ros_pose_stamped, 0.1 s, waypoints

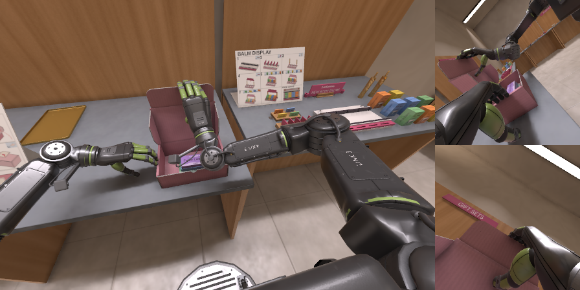R 573 -20 1096, 98 16 -14, 13 4 99, 85, tips 15 -2 124, 21 100 124, 4 96 125, -12 96 122, -27 98 106. L 471 153 916, 3 -52 -86, -3 85 -52, 73, tips 15 -4 124, 21 -91 126, 4 -93 125, -12 -90 122, -27 -90 109. Base. Camera 98 -17 1357, 68 -16 -71, -23 -97 0
right_pose: {position: {x: 0.5731, y: -0.0202, z: 1.0958}, orientation: {x: 0.484, y: 0.579, z: 0.498, w: 0.428}}
right_gripper: {position: 0.0846}
right_thumb: {thumb_x: 0.0148, thumb_y: -0.0016, thumb_z: 0.1241}
right_index: {index_x: 0.0208, index_y: 0.1005, index_z: 0.1241}
right_middle: {middle_x: 0.0039, middle_y: 0.0955, middle_z: 0.1252}
right_ring: {ring_x: -0.0123, ring_y: 0.0964, ring_z: 0.1216}
right_little: {little_x: -0.0270, little_y: 0.0980, little_z: 0.1056}
left_pose: {position: {x: 0.4711, y: 0.1526, z: 0.9161}, orientation: {x: -0.016, y: 0.963, z: -0.269, w: 0.009}}
left_gripper: {position: 0.0730}
left_thumb: {thumb_x: 0.0150, thumb_y: -0.0039, thumb_z: 0.1244}
left_index: {index_x: 0.0212, index_y: -0.0908, index_z: 0.1255}
left_middle: {middle_x: 0.0038, middle_y: -0.0930, middle_z: 0.1245}
left_ring: {ring_x: -0.0123, ring_y: -0.0899, ring_z: 0.1215}
left_little: {little_x: -0.0275, little_y: -0.0904, little_z: 0.1088}
base: {forward: 0.0000, left: 0.0000, turn_left: 0.000}

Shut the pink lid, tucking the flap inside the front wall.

right_pose: {position: {x: 0.5731, y: -0.0202, z: 1.0808}, orientation: {x: 0.470, y: 0.563, z: 0.515, w: 0.443}}
right_gripper: {position: 0.0703}
right_thumb: {thumb_x: 0.0154, thumb_y: -0.0020, thumb_z: 0.1241}
right_index: {index_x: 0.0208, index_y: 0.0925, index_z: 0.1261}
right_middle: {middle_x: 0.0038, middle_y: 0.0956, middle_z: 0.1248}
right_ring: {ring_x: -0.0132, ring_y: 0.0954, ring_z: 0.1216}
right_little: {little_x: -0.0279, little_y: 0.0961, little_z: 0.1070}
left_pose: {position: {x: 0.4706, y: 0.1507, z: 0.9081}, orientation: {x: -0.017, y: 0.966, z: -0.256, w: 0.004}}
left_gripper: {position: 0.0701}
left_thumb: {thumb_x: 0.0150, thumb_y: -0.0040, thumb_z: 0.1244}
left_index: {index_x: 0.0203, index_y: -0.0887, index_z: 0.1255}
left_middle: {middle_x: 0.0040, middle_y: -0.0869, middle_z: 0.1255}
left_ring: {ring_x: -0.0122, ring_y: -0.0895, ring_z: 0.1214}
left_little: {little_x: -0.0280, little_y: -0.0917, little_z: 0.1083}
base: {forward: -0.0003, left: -0.0004, turn_left: -0.001}
